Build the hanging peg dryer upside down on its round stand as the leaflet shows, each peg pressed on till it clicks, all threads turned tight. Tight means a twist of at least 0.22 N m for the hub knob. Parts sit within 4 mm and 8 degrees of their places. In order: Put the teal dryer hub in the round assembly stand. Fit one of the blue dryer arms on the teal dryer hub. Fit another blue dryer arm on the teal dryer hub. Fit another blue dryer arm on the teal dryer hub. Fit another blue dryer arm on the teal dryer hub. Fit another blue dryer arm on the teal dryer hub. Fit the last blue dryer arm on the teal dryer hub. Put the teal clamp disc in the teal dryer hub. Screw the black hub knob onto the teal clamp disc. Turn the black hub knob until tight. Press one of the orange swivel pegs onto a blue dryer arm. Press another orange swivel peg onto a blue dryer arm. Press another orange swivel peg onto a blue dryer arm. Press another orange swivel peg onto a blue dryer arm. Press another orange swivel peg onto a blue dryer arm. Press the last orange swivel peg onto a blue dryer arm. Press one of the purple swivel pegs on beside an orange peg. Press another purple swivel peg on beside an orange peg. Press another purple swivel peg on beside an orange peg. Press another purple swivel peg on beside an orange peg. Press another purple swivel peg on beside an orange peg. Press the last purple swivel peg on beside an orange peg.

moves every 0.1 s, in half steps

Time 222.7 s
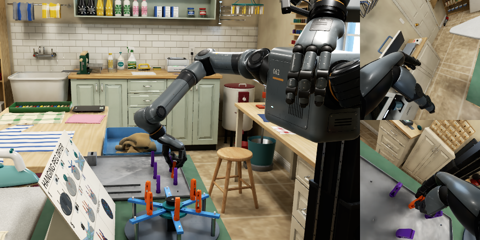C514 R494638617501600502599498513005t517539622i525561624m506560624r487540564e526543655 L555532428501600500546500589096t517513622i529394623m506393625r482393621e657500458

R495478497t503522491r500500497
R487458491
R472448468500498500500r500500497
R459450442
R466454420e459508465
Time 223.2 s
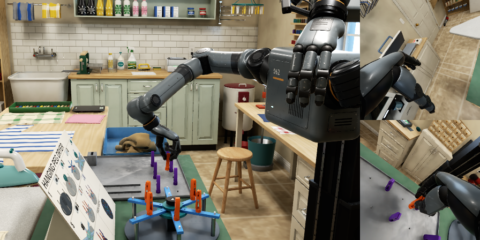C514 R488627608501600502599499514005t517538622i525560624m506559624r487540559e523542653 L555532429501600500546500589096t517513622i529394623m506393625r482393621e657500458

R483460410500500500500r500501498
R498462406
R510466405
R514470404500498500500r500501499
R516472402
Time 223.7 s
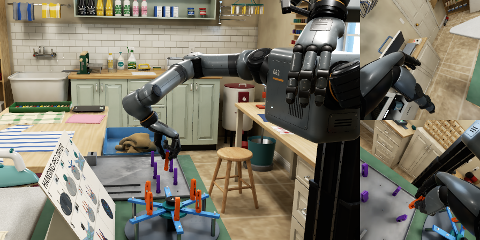C514 R489617581501600502599499514005t517538622i525560624m506559624r487542557e514545643 L555532429501600500546500589096t517513622i529394623m506393625r482393621e656500458

R516476402
R512480403e467514446
R509482401e464510435
R509486399e467514430
R505492400498498500500e469516423
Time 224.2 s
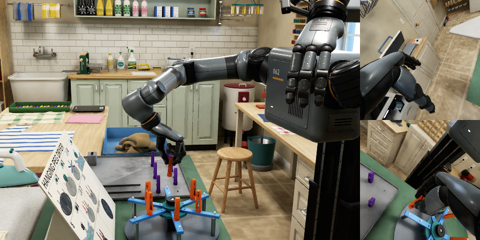C514 R492612554501600503599499515005t517538622i525560624m506559624r487542557e504549626 L555532428501600500546500589096t517513622i529394623m506393625r482393621e657500458

R502500405e476518424
R499516428e486518440
R498528455e492516459
R498522484
hold
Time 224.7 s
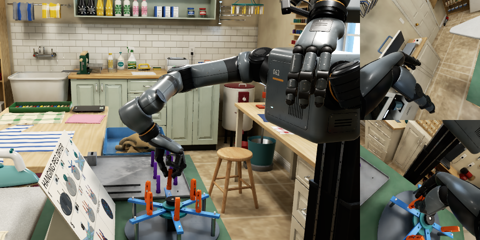C514 R491617540500600502599499516005t517538622i525560624m506559624r487542557e500553611 L555532428501600500546500589096t517513622i529394623m506393625r482393621e657500458

R500500502
hold
R500502500500500498500
R498508499501494494500
R494516499504490489500
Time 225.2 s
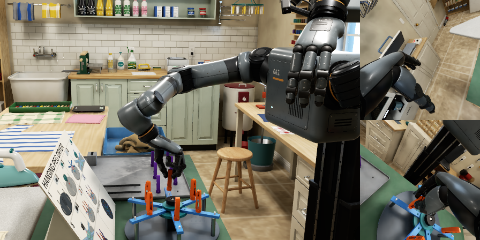C514 R491618540503600502598496518005t517538622i525560624m506559624r487542557e500554610 L555532428501600500546500589096t517513622i529394623m506393625r482393621e656500458

R494514499504492491500
R498508500
R500506500
R502508501
hold
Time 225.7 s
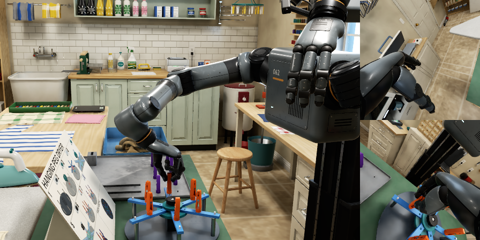C514 R491620540506600504598493520005t517538622i525560624m506559624r487542557e500556607 L555532428501600500546500589096t517513622i529394623m506393625r482393621e656500458

hold
hold
R500510500
R500516500
R500520500
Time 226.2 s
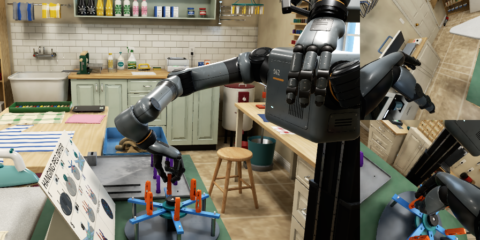C514 R491621540506600504598493521005t517538622i525560624m506559624r487542557e500556607 L555532428501600500546500589096t517513622i529394623m506393625r482393621e656500458

R500522500
hold
hold
R499514502
hold
R499512502t502517493i499490496m500492496r500501499
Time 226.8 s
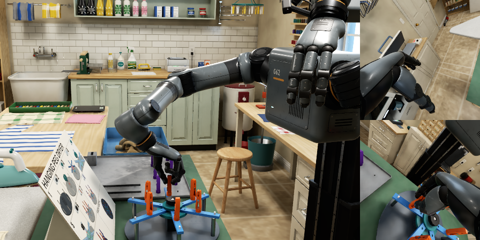C514 R491622540506600504598493521005t517538622i525560624m506559623r487542557e500557606 L555532428500600500546500589096t517513622i529394623m506393625r482393621e657500458

R499506502t501506498i500496499m500497499r500500499
R499502502t500499500i500501500m500501500r500499500
R500500500t500499500i500501500m500501500r500499501
R500496500t500499500i500502500m500502500
R500480502t500498500i500502500m500502500
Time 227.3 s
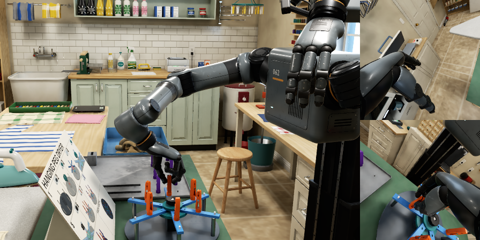C514 R491621540506600504598493520010t517535623i525562624m506562624r487542557e500557607 L555532428501600500546500589096t517513622i529394623m506393625r482393621e656500458

R500462502t500493500i501506500m500506500r500500501
R499448506t500490500m500507500r500499505
R498446517t500492501m500505501r500498506e494456518
R492460551r500499506e500446545
R484480588499502502500t500498501r500500504e514462575
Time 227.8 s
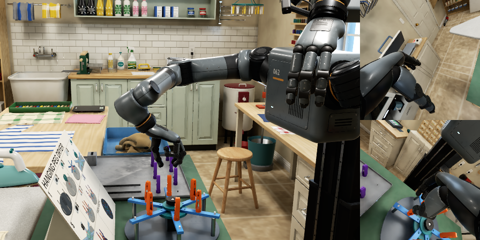C514 R489609548505600504598494520026t516526623i525568624m506569625r487540564e500548613 L555532428501600500546499589096t517513622i529394623m506393625r482393621e657500458

R480498607r500500503e524480585
R481510611500502500500e529482579
R480516607500502502500
R480522606500502502500
R481524603500504502500
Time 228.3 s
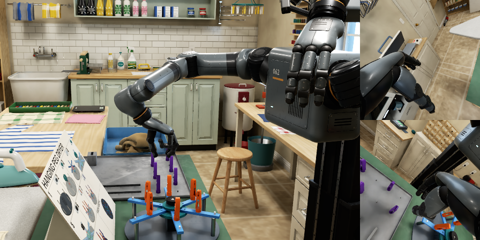C514 R484613578504600502598496518027t516525624i525568624m506569625r487540566e508543634 L555532429501600500546500589096t517513622i529394623m506393625r482393621e657500458

R481526601500504502500
R482532605500502502500
R481536603501502504500e530486538
R482542599
R482544591500502502500
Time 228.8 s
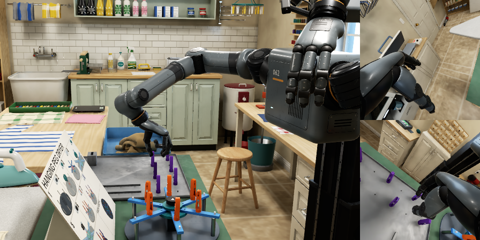C514 R479623606502600502599498516027t516525624i525568624m506569625r487540566e516541646 L555532429501600500546500589096t517513622i529394623m506393625r482393621e656501458

R488546569500502502500
R492544545500502502500
R495528524
hold
hold
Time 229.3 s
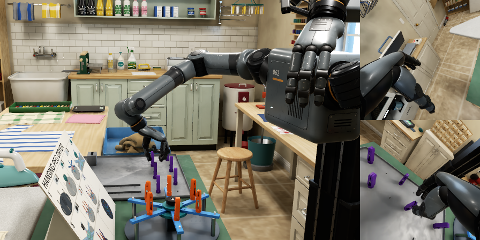C514 R477630615501600502599499514027t517525624i525568624m506569625r487540566e518543648 L555532429501600500546500589096t517513622i529394623m506393625r482393621e656501458

hold
R502508500t500504500i500499501m500497500
R500520500498500500500t500504499i500500501m500498499
R500536500t501513497i500495499m500494498r500500499
R500544500t500502500i500498500m500499500r500500501
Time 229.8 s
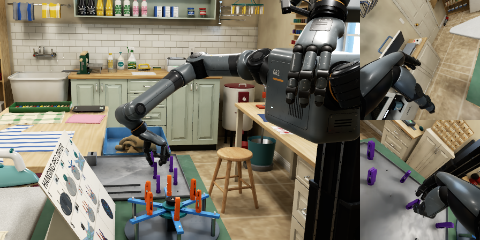C514 R477636615501600501599499514016t517533622i525565624m506564623r487540566e518545647 L555532429501600500546500589096t517513622i529394623m506393625r482393621e656501458

R500530500t501508498i500495498m500496499r500500499
Rt500495501i500500501m500500501r500500501
Rt500496501m500500501
Ri500501501
hold
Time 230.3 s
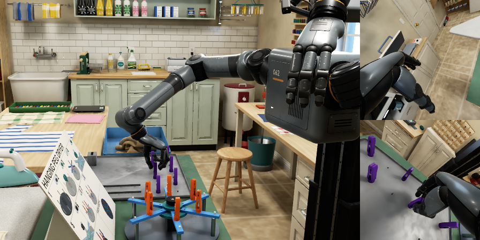C514 R477638615501600501599499514018t517530623i525565625m506564625r487540567e517547646 L555532428501600500546500589096t517513622i529394623m506393625r482393621e656501458

Rt500502500i500495500m500497500
Rt500505500i499494500m500495500
Rt500505500i499494500m500494500
Rt500504500i499493500m500494500
Rt500499500i500498500m500494500
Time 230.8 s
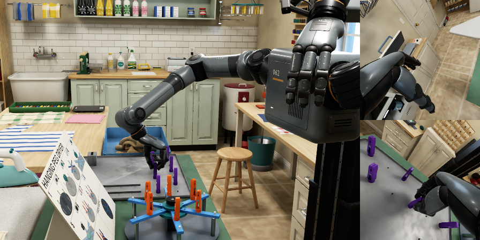C514 R477638615501600501599499514009t517533624i524558626m506558625r487540567e517547646 L555532428501600500546500589096t517513622i529394623m506393625r482393621e656501458

Rt500501500i500497499m500499500
Rt501513496i499493497m500496497r500500499
Rt502522492i499490496m500493495r500500497
R500496500t503522492i499490496m500492495
R501474498i499488496m500493497r500500497
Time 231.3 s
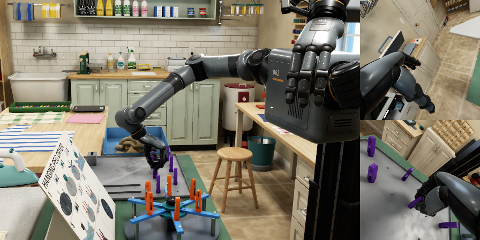C514 R477637615501600501599499514003t515536623i524558625m506555623r487540564e517547647 L555532429501600500546500589096t517513622i529394623m506393625r482393621e656501458

R502448489t504518494i499487495r500500497
R506432466r500500497
R510426440r500500497
R512432421t505520492i499485494m500493497r500500497e487480487
R512442411t505523490i499484493m500492496e478484476 Le501498498
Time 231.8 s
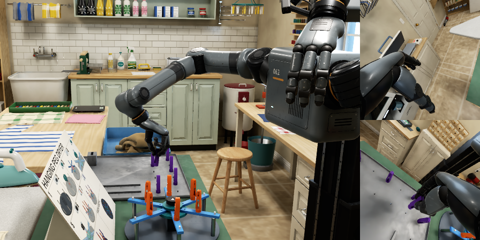C514 R479619600500600501599500514003t515537623i524557625m506554623r487540559e517541647 L555532429501600500546500589096t517513622i529394623m506393625r482393621e656500458

R510450405500498500500t505521492i499485494m500493497r500501498
R510458403t505523490i499484493m500493496r500501498
R507462400t505521492i499484494m500494497
R505464398t505518493i499486494m500495497r500501499
R501468399t505517494m500496498
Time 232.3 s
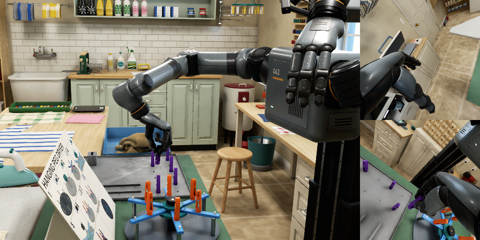C514 R481608573500600501599500515003t516537623i524558625m506554623r487542557e508542635 L555532429501600500546500589096t517513622i529394623m506393625r482393621e657500458

R498472398r500501499e463506431
R497474394500498500500r500501499e465502424
R495476394e467504415
R495480394t505519492i499485494e473504412
R494484397t505522491i499484493m500494497e481504412
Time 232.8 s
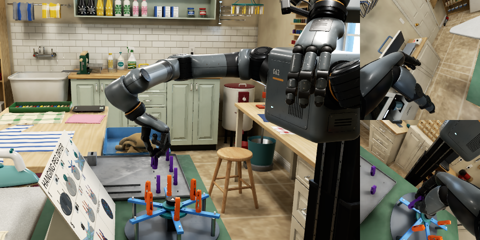C514 R480602544500600502599500516003t516537623i524558625m506554623r486543556e499543613 L555532428501600500546500589096t517513622i529394623m506393625r482393621e657501458

R493484395498498500500t506524490i499482493m500493497e485500403
R495488392t506525489i498481492e491498395
R499494391498500500500
R503498392
R512504394
